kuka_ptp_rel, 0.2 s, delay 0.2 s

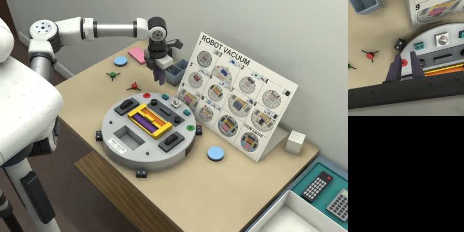R joints -48 103 93 95 77 86 -35, 774 -2 925, 1 0 -100, -20 -98 0, 20. Torso joints 605. Base. Camera -98 -742 1906, 55 42 -72, 61 -79 0

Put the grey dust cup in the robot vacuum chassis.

PTP_REL {A1 1.88, A2 0.11, A3 1.44, A4 -5.20, A5 -0.20, A6 -0.18, A7 -8.57}
GRIP(22.8)
